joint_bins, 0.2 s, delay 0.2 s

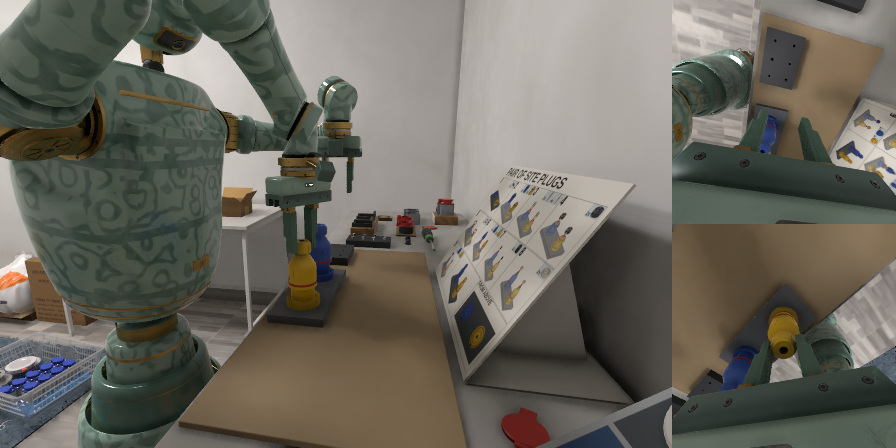R joints 130 19 -122 117 127 -70 138, 402 -67 138, 0 0 -100, -53 -85 0, 32. L joints 92 44 -67 121 147 -139 -141, 423 183 211, 1 0 -100, 100 1 1, 43. Torso joints 272. Camera 572 -614 303, -19 96 -22, 98 19 -1

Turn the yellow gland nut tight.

128 128 128 128 128 128 128 1 128 128 128 128 128 128 128 100 128
